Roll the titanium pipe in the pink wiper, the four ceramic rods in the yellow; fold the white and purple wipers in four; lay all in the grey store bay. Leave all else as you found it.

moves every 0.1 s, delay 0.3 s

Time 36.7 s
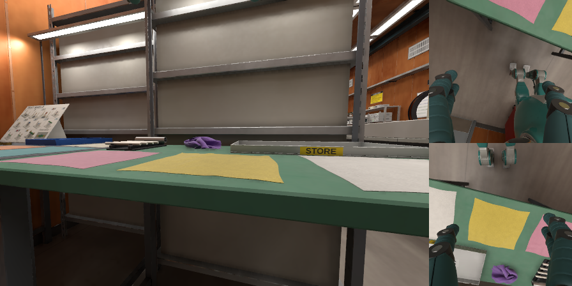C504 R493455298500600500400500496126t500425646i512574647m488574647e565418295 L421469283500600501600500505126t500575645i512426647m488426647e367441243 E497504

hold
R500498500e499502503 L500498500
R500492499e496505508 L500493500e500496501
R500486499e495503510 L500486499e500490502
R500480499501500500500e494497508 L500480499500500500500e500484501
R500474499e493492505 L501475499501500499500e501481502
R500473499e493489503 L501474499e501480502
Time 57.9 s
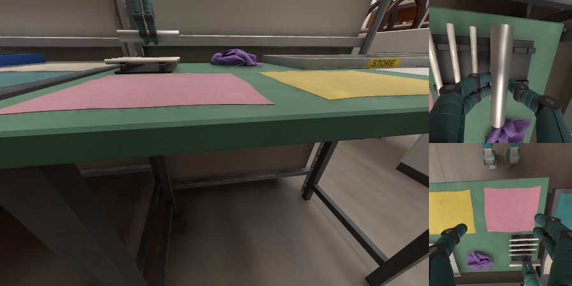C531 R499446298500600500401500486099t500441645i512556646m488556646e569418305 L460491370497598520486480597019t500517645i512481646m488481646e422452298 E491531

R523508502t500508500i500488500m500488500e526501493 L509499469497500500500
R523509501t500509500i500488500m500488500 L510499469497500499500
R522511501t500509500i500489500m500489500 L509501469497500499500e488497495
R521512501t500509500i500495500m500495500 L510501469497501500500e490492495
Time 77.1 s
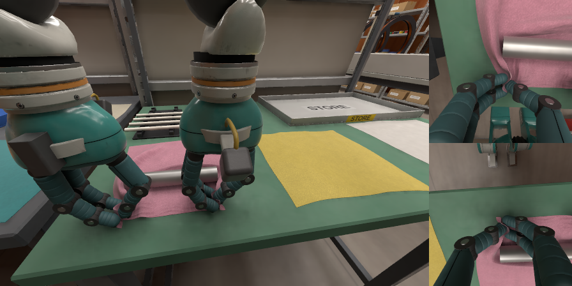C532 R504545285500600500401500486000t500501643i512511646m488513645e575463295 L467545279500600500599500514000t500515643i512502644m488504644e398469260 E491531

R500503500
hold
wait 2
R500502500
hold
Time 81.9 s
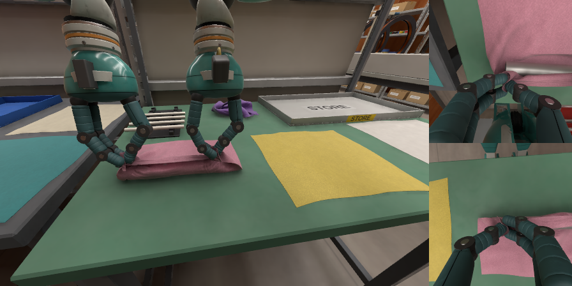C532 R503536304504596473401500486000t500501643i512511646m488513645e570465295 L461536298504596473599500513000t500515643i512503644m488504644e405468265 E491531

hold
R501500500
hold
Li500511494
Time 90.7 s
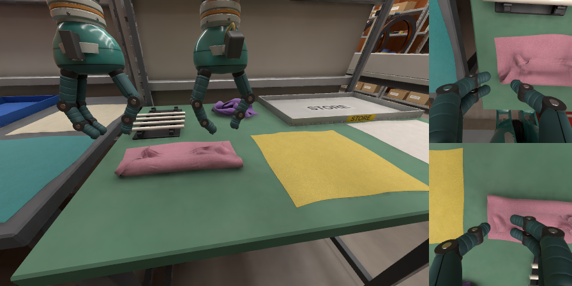C532 R505528315505599487404501473030t500476646i512523647m488523646e571459295 L454528309503599484599500515031t500524646i512477647m488477646e404463264 E491531

R495500494505484501500 L494499502
R495499494505484501500 L494498503502500500500
R494500494505484500500 L493498503502500500500
R494500495505484500500 L493498502
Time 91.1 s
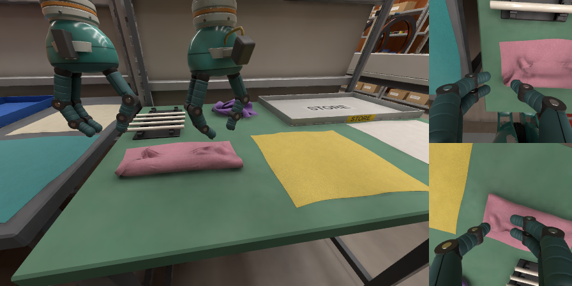C532 R503529312506600498415504448030t500476646i512523647m488523646e571457295 L451527310502599487599500514031t500524646i512477647m488477646e402462263 E491531

R493501495505484501500 L494498502502500500500
R493501496505484501500 L494498503502499501500
R493500496505484501500 L494498502502499501500
R493500496505484501500e498495500 L494498502
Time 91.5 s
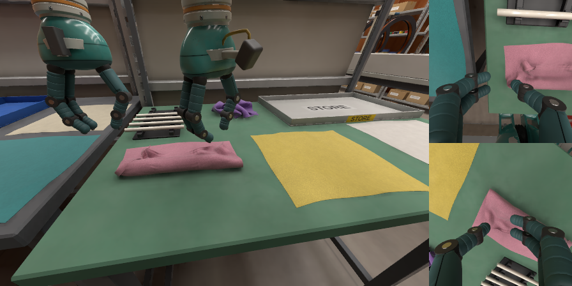C532 R501529310505600507430508429030t500476646i512523647m488523646e571456295 L448527312502599489599500514031t500524646i512477647m488477646e400461262 E491531

R492501496505484500500 L494499503502500500500
R492501496505484500500 L494499503
R492500497505484501500 L494498502502500500500
R492501497505485500500 L494498502
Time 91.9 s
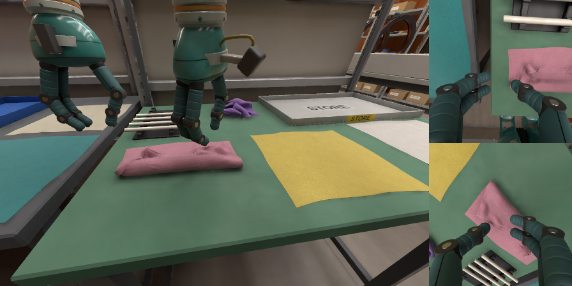C532 R498529309502599514446513417030t500476646i512523647m488523646e570455294 L446526312501600491599500515031t500524646i512477647m488477646e399461261 E491531

R491502497505485498500 L494498503502500500500
R488504497506485497500 L493499503
R487505498506485496500 L493499502502500501500
R487507497506485496500 L494498502
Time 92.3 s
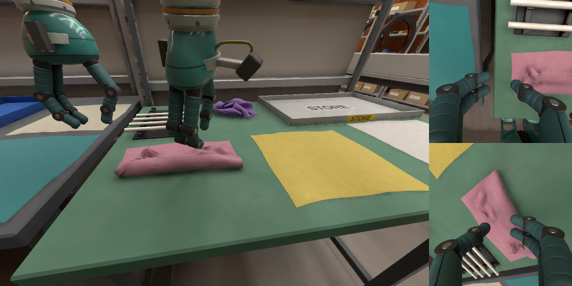C532 R494529307498598521468520407030t500476646i512523647m488523646e569455295 L443525314501600494599500515031t500524646i512477647m488477646e397460260 E491531

R487508497506485497500 L494498502502499500500
R485508497506485497500 L494498503502499500500
R485508497506485496500 L494499503
R488507498504488497500 L496499502501500500500
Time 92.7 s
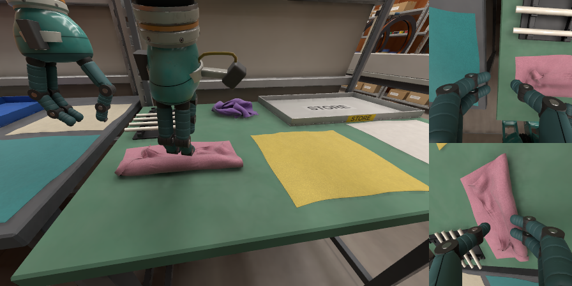C532 R489532307497595530491529405030t500476646i512523647m488523646e563455295 L440524315500600497599500515031t500524646i512477647m488477646e396460259 E491531

R492505498503492498500 L497499501501500500500
R496503499
hold
hold
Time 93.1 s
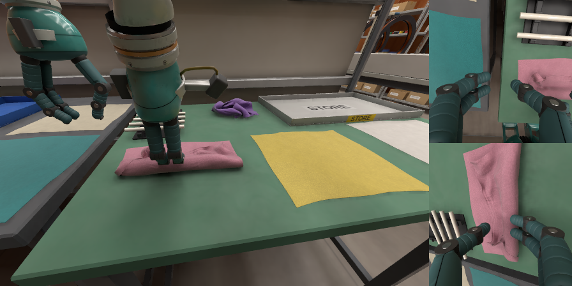C532 R483535306495593536512537408030t500476646i512523647m488523646e556456295 L438524316500600499599500516031t500524646i512477647m488477646e394459257 E491531

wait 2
R500501500
R500502500
R500502500
R500502501
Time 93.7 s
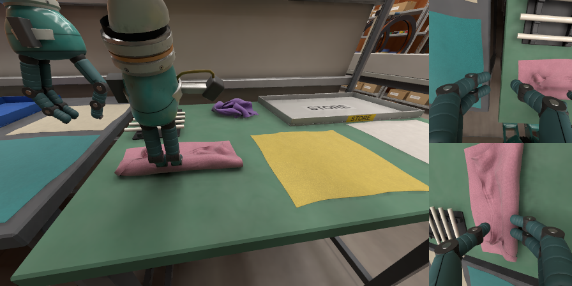C532 R482535305495593537513537408030t500476646i512523647m488523646e555457295 L438523316500600499599500516031t500524646i512477647m488477646e394459257 E491531

R500502501
R500502500
R500502500
R500502500
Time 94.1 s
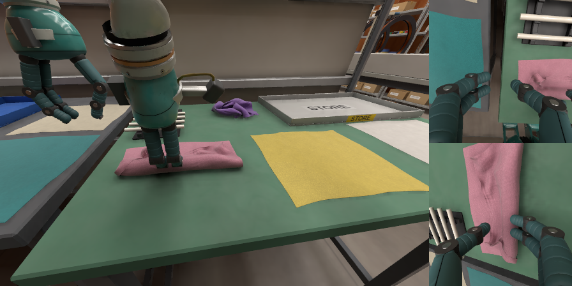C532 R482536306495593537513537408030t500476646i512523647m488523646e555457295 L438524316500600499599500516031t500524646i512477647m488477646e394459257 E491531

hold
R500502501
R500502501
R500502500
